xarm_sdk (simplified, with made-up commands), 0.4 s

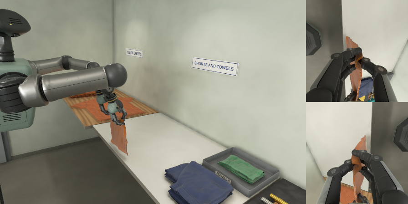R 564 -37 248, 35 -1 -94, -94 -2 -35, 2, tips 0 -8 145, 23 -3 144, 0 12 149, -23 -1 145. L 564 150 247, 35 0 -94, 94 0 35, 0, tips 0 9 145, 23 2 144, 0 -9 148, -23 0 145. Base. Camera 98 -1042 722, 54 79 -30, 83 -55 5
right.set_servo_cartesian([564.3, -36.8, 248.4, -159.8, -0.6, -89.3])
right.set_gripper_position(15)
right.move_thumb(0.0, -8.2, 145.4)
right.move_index(23.0, -3.0, 144.2)
right.move_middle(0.0, 11.7, 148.8)
right.move_ring(-23.0, -0.7, 145.1)
left.set_servo_cartesian([564.3, 150.5, 247.3, 159.6, -0.2, 89.9])
left.set_gripper_position(1)
left.move_thumb(0.0, 9.0, 145.4)
left.move_index(23.0, 2.1, 144.1)
left.move_middle(0.0, -8.9, 148.0)
left.move_ring(-23.0, 0.2, 144.5)
base.move(0.0, 0.0, 0.0)

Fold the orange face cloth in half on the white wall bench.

right.set_servo_cartesian([567.8, -37.0, 243.4, -160.4, -1.0, -89.3])
right.set_gripper_position(0)
right.move_thumb(0.0, 4.1, 139.6)
right.move_index(23.0, -3.4, 143.9)
right.move_middle(0.0, -0.5, 144.2)
right.move_ring(-23.0, -2.7, 144.5)
left.set_servo_cartesian([568.1, 150.9, 242.2, 160.1, -0.3, 89.9])
left.set_gripper_position(4)
left.move_thumb(0.0, -1.5, 140.6)
left.move_index(23.0, 1.7, 144.2)
left.move_middle(0.0, 1.4, 144.3)
left.move_ring(-23.0, 0.2, 144.4)
base.move(0.0, 0.1, 0.0)
